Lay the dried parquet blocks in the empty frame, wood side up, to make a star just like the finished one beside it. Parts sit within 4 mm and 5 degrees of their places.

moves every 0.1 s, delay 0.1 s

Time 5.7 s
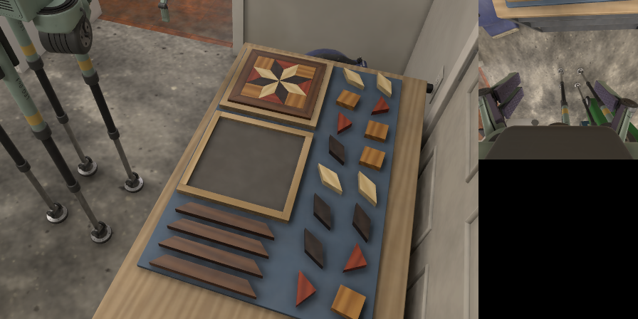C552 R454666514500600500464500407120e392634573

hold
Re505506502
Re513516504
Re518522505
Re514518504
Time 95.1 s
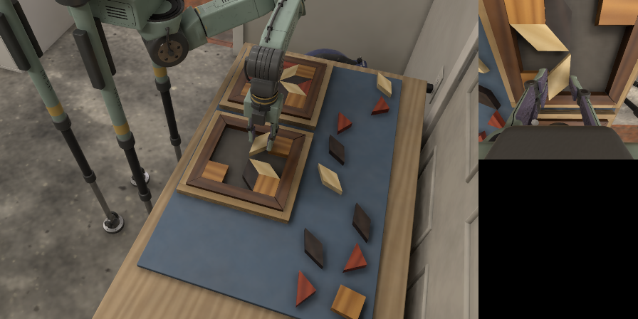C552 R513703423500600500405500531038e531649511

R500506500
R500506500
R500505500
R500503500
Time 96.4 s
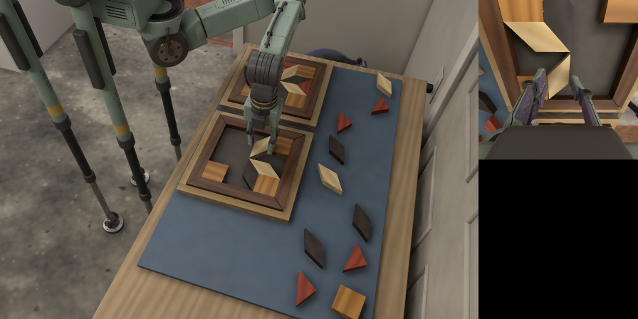C552 R513707423500600500405500531043e531651511

R503486502
R506485504500498500500
R514489509500496500500
R524494516500493500500e493500521
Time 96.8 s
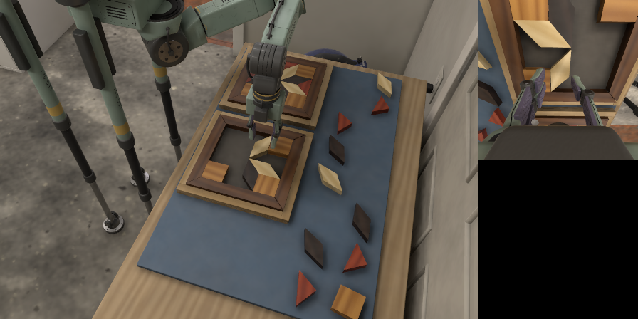C552 R515701424500600500404500529047e530650512

R537498524500490500500e490503528
R546500530500488500500e488506532
R552501534500486500500e486505532
R554500536500486500500e486504529
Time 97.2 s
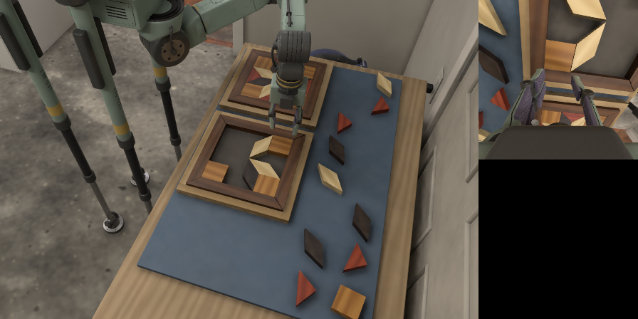C552 R531700435500600500401500515047e527651522

R555499536500486500500e488504523
R554500536500485500500e491504516
R554501536501485499500e493503512
R555500536501485499500e495501508
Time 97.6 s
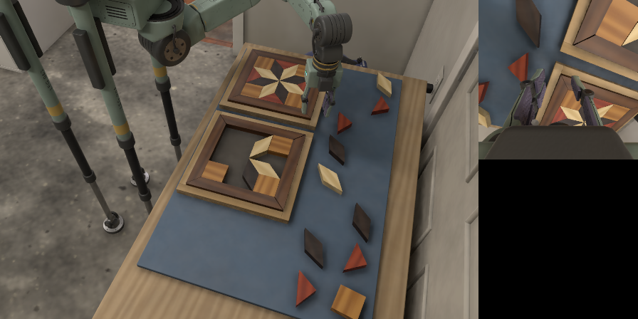C552 R554700450499600500400499493047e522653532

R555500536500485499500e497501505
R554500535500486499500e500503501
R555500536501486499500e503501496
R554500535501486499500e506500491
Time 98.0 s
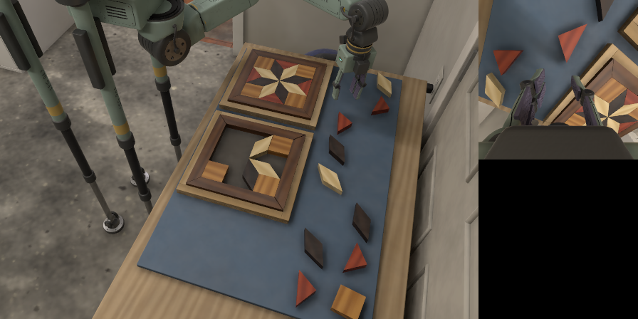C552 R577700466499600499404499473047e520654535

R554500534500486499500e508499487
R553503534500486499500
R549505530501487498500
R542508525501489498500
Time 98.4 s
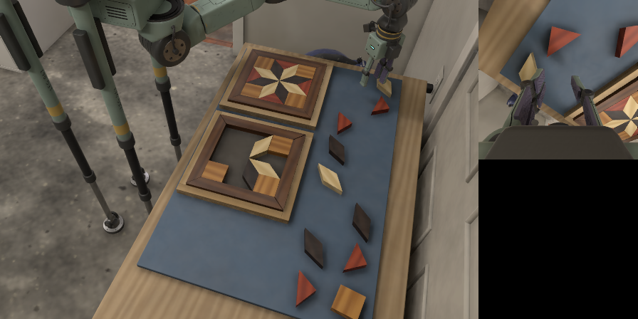C552 R599701481498600499411498454047e524655530

R531508518501492499500
R520508511500495499500
R510506504
R504504500501499499500
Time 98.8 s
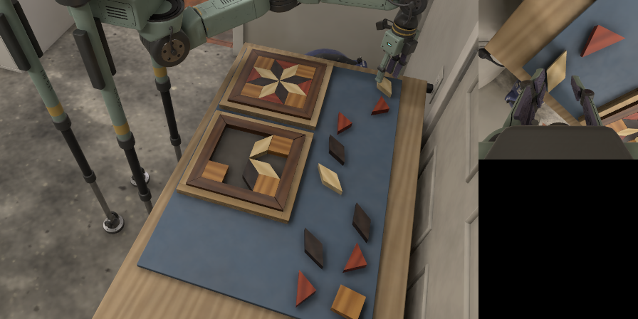C552 R610704488499600499417499445047e528657522

hold
R500500499500500499500
R500500500
hold
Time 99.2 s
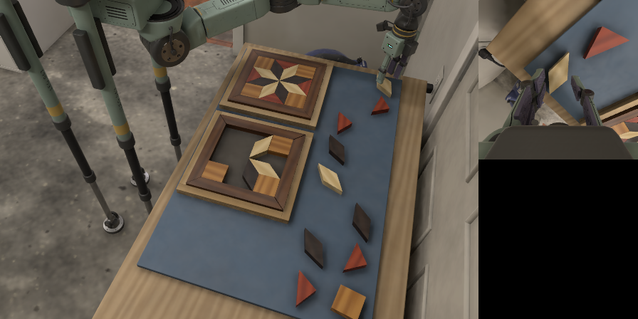C552 R611705488500600500417500444047e528658522

hold
R500504500
R500507500
R500510500
R500509500e499501502
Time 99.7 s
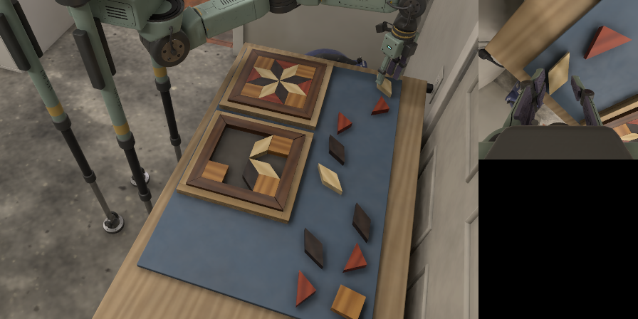C552 R611706488500600500417500444047e528659523

R500507500
R500504500
R500503500
hold
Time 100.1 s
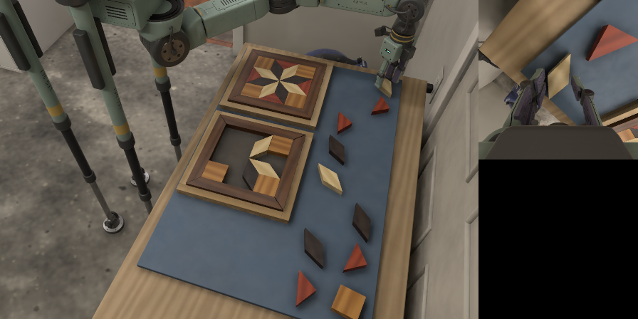C552 R611709488500600500417500444047e528659523

hold
R500500500500500500488
hold
hold
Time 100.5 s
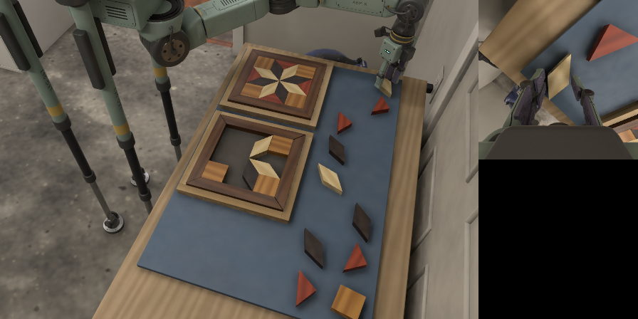C552 R611710488500600500417500444047e528660523

hold
hold
hold
R500500500500500500496
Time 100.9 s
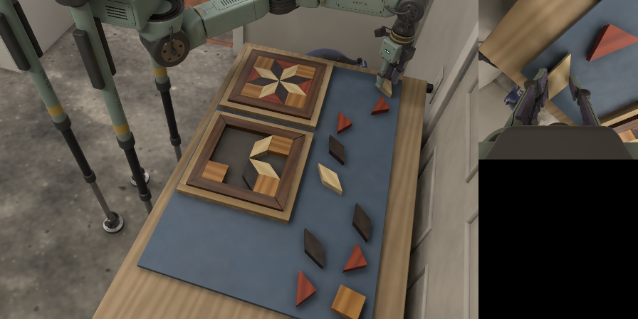C552 R611710488500600500417500444038e528660523

hold
hold
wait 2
R500494500
R500487500
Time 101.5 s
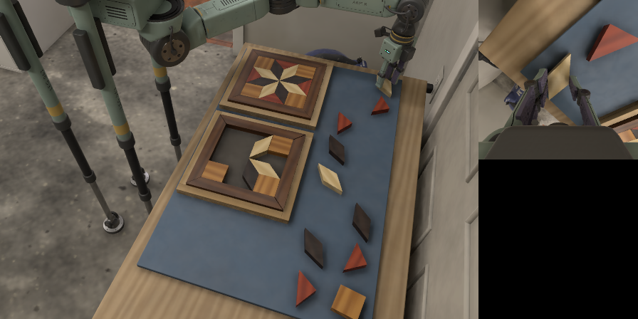C552 R611710488500600500417500444038e528660523

R499479499
R498476498
R494480495500502500500
R487487491500503500500
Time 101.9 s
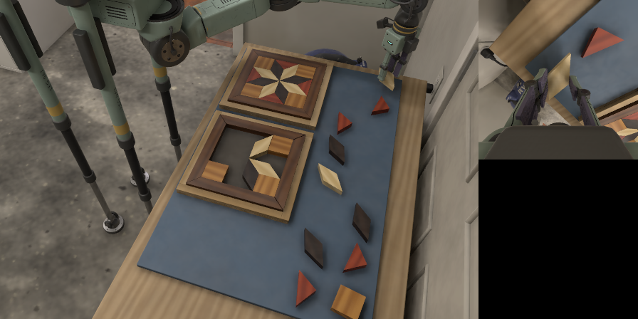C552 R610701487500600500417500444038e528656522

R476492483500505500500e493493513
R466497475500508501500e489493517
R457500469500510501500
R451501464500511501500
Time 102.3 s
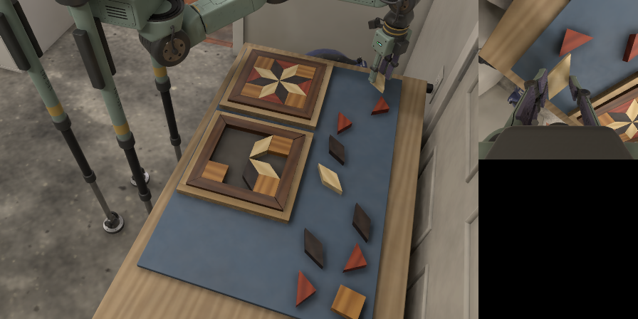C552 R599699479501600500412501452038e525653527

R449500463500511501500
R448500461499512501500e495500508
R447500461499512501500e497497504
R447500461500512501500e500497499
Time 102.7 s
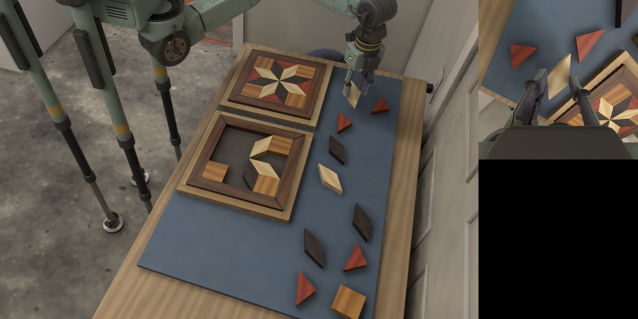C552 R578699463501600500405501468038e522653533

R447500462500512501500e502498496
R447500461500512501500e505498491
R448500461499512501500e507497487
R448500461499512501500e509496482
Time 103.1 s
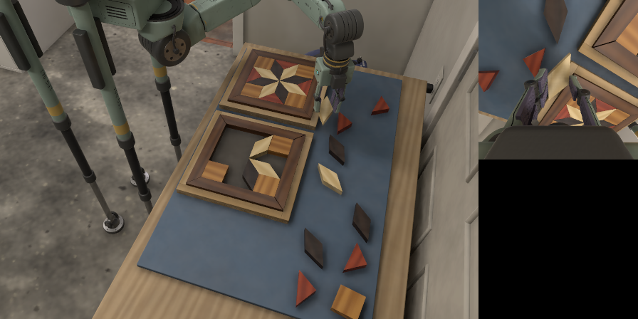C552 R556699447501600501401501484038e522652531

R448500461500511501500e511496478
R448500461500511501500e512494473
R447500461500512501500e513495469
R447500461500512501500e513493464
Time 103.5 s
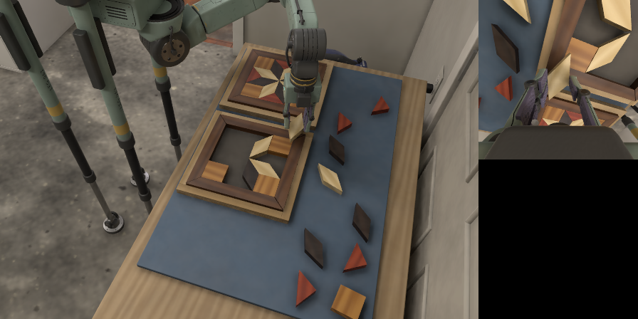C552 R534699431501600501400501501038e526649522

R448500461499512501500e512493460
R448500461499512501500e511493456
R450501463499511501500e509495454
R454502466500510501500e507496453
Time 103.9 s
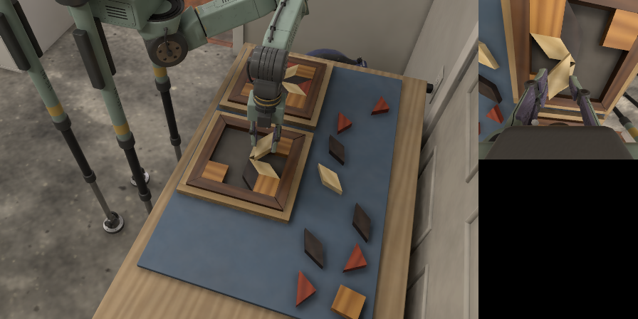C552 R512699415501600500402501518038e531646505

R462503472500509501500e504496460
R471505479499507500500
R483505487499504500500
R492505493
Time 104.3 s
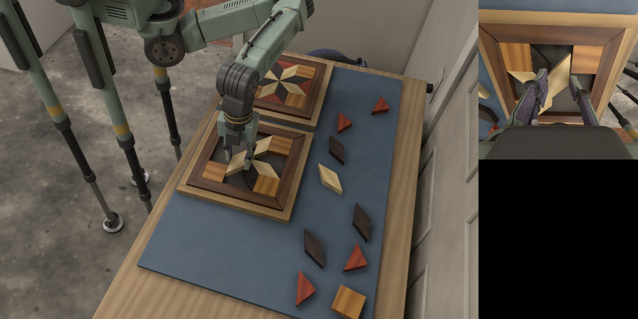C552 R497701405501600500404501529038e533644488

R497504497
R499503500
R500502501
hold
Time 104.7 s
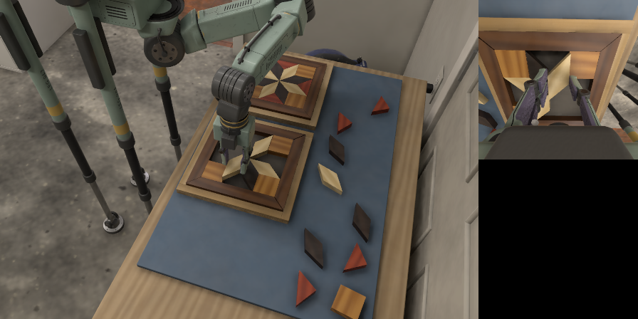C552 R496702404500600500405500530038e534645486

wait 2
R500501499
R501502499
R501504500500501500500
R500505500
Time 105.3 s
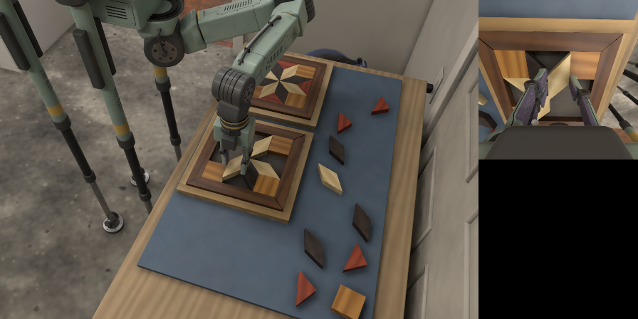C552 R496703403500600500405500530038e534645486

R500506500
R500506500
R500505500
R499504500
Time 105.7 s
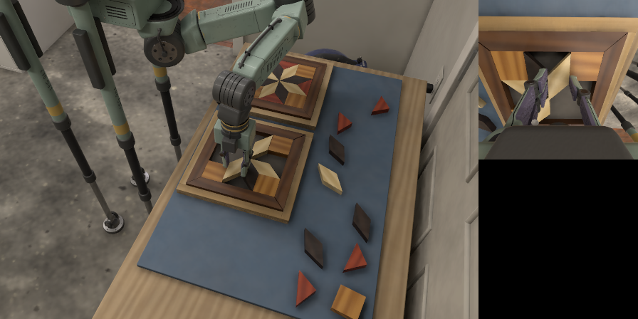C552 R496705403500600500405500531038e534647486

R500503500
R500503500
R500502500500500500510
R500501500500500500505
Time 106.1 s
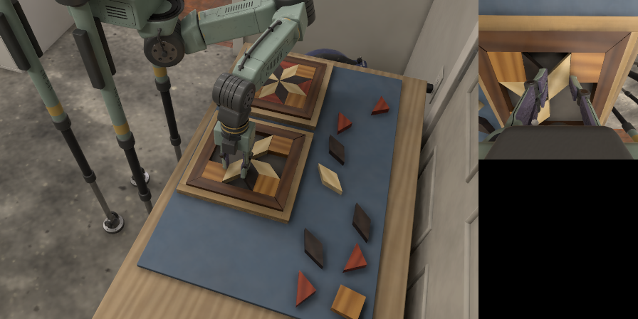C552 R496707403500600500405500531038e534647485

hold
hold
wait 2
R500495500
R500490500500500500503
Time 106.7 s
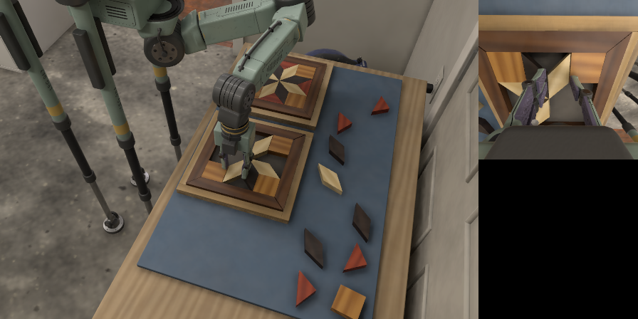C552 R496707403500600500405500531043e534647485

R502486501
R506485503e497491507
R515489509500499500500
R526494515500498500500
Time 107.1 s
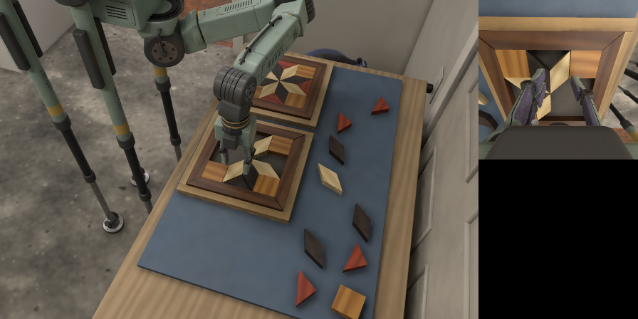C552 R497702404500600500405500531046e534645487

R538498521
R547500526500498500500
R554500530500497500500e495510541
R556500531501497500500e493507539
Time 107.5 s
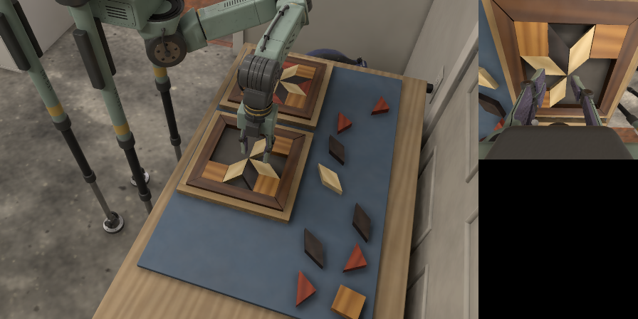C552 R512700412500600500404500528046e533648500

R557500532501497500500e492507534
R558501532e492508531
R556500531500497499500e493509526
R556500532500497499500e493506521
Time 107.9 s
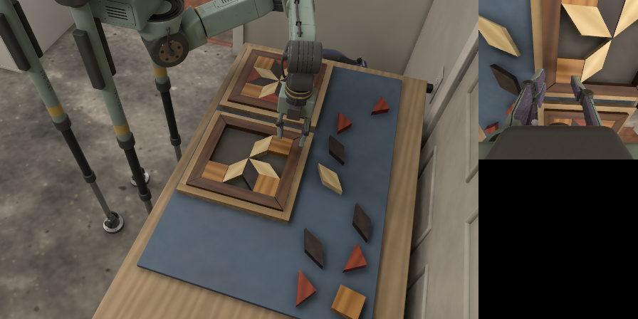C552 R536700426499600500403499524046e530652515

R557501531500497499500e494505517
R556503530e496504511
R551506528501498499500
R542508524501498499500
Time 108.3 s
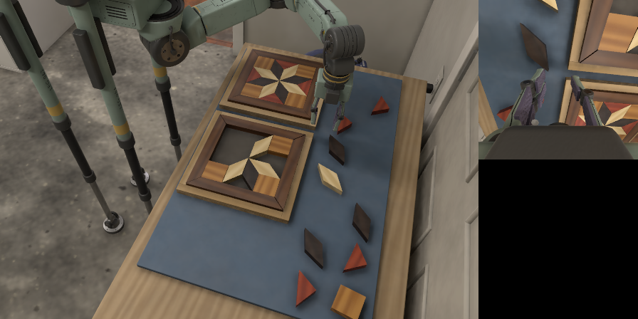C552 R559701439499600499402499521046e528655522

R531508516500498499500
R519508509
R510506504
R503504501
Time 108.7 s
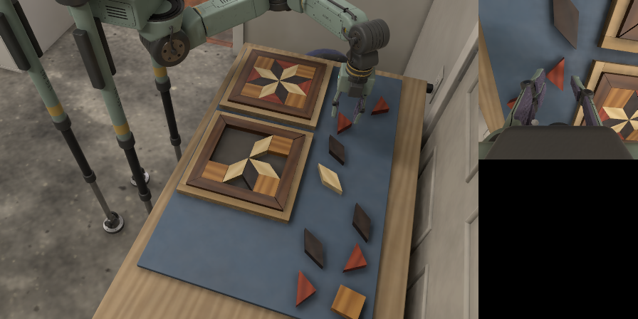C552 R573704447499600499402499518046e528658524

hold
hold
hold
R500504500
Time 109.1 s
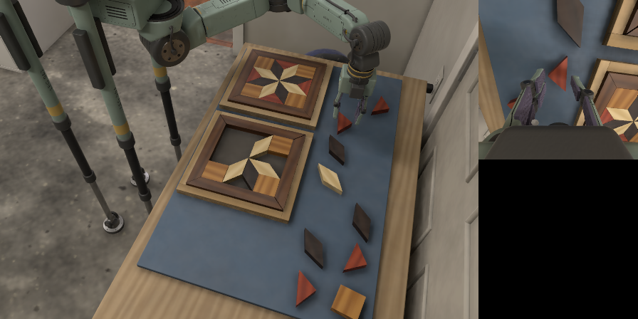C552 R573705447500600500402500518046e528658524

R500508500
R500511500
R500510499
R500508500
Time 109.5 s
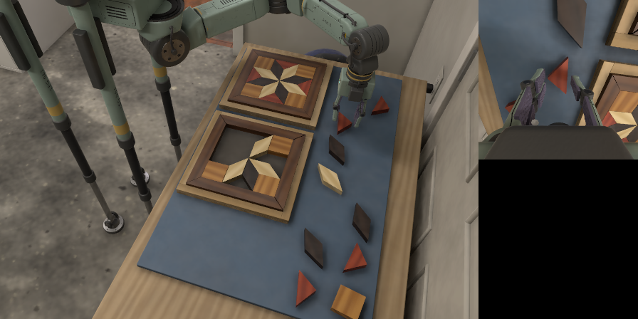C552 R574708447500600500402500518046e528660524

R500505500e500499500
hold
hold
hold
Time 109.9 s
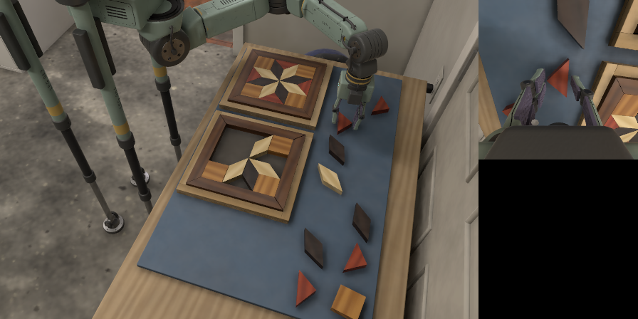C552 R574710447500600500402500518046e528660524

R500500500500500500484
hold
hold
hold
hold
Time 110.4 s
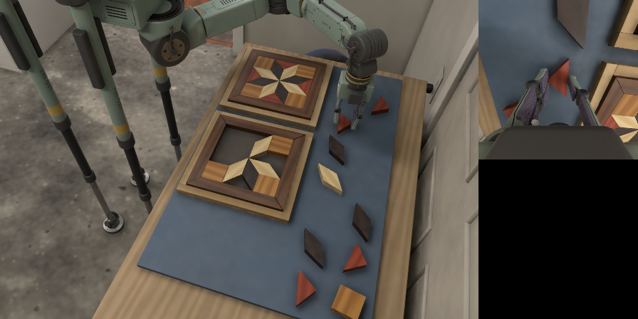C552 R574710447500600500402500518034e528660524

hold
hold
hold
R500494500
R500487500
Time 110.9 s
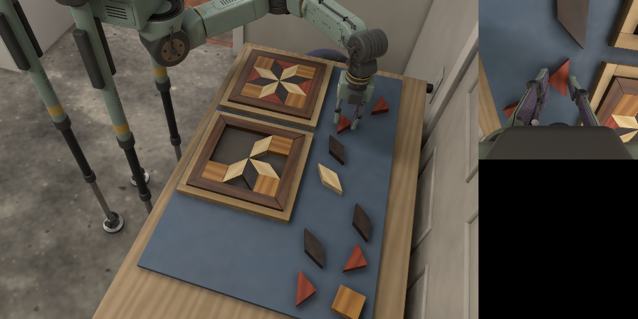C552 R574710447500600500402500518033e528660524

R499479500
R498476499500499500500
R493479495500496500500
R487485490500492500500e499487496
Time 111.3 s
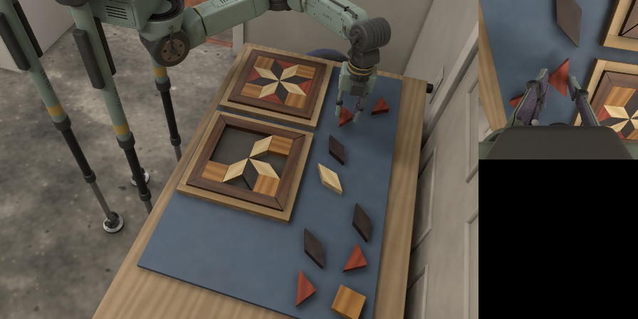C552 R573701447500600500401500517033e528657524

R475492482500486500500e500489495
R464497474500480500500e501490493
R454500467500475501500e503490488
R448500464500472501500e504488484
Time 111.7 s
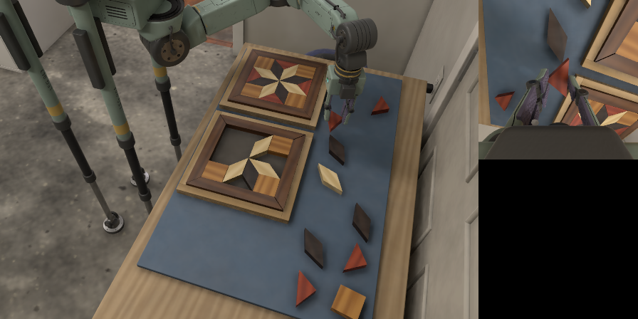C552 R561698438501600500400501494033e528653522

R445500462500470501500e504485480
R444500462500469501500
R445500461500469501500
R445500461499469500500e503481467
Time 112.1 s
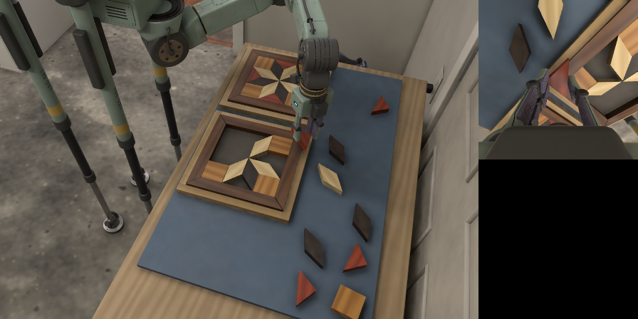C552 R538698422500600501412500453033e529646513

R445500462499470500500e504486463
R445500462499470501500e507497458
R447501463500471501500e507502454
R451503465500472501500e506506453
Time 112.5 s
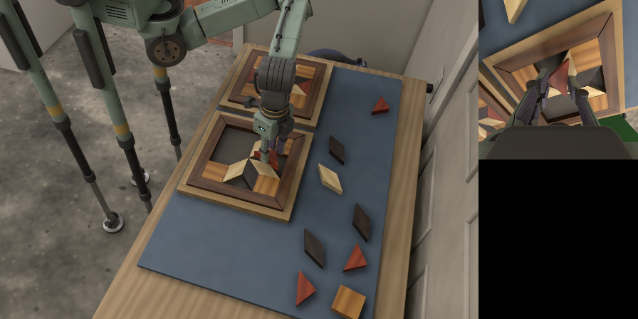C552 R515698406500600500440500420033e531641497

R461503472499477500500e502503461
R469504478499482500500e499498471
R482505488499490500500e497496482
R491505494500495501500
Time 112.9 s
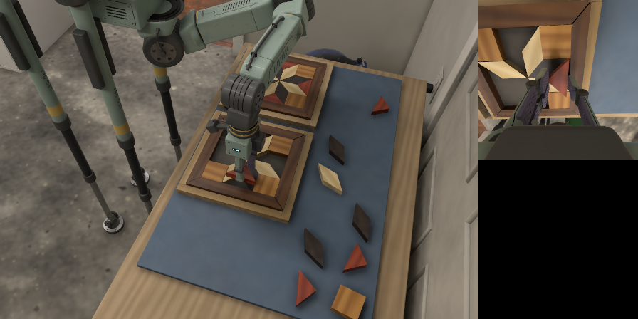C552 R500700395500600500466500406033e532641481

R498504498500498501500
R500504499
hold
hold
